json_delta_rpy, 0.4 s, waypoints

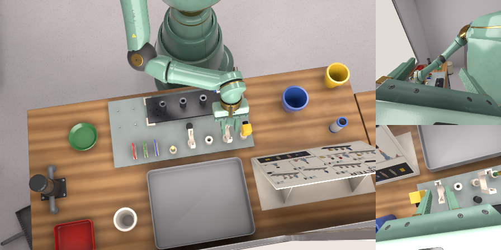R 565 -209 132, 38 -16 -91, -41 -91 -1, 33. L 381 103 523, -26 -96 -7, -87 26 -42, 110. Base. Camera 794 -536 1367, -25 17 -96, 54 84 1

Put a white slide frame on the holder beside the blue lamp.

{"right": {"position": {"x": -0.9, "y": -1.2, "z": -58.1}, "rotation": {"roll": 0.0, "pitch": 0.0, "yaw": 0.5}}, "left": {"position": {"x": -0.1, "y": 0.0, "z": 0.0}}, "base": {"forward": 0.2, "left": 0.0, "turn_left": 0.0}}
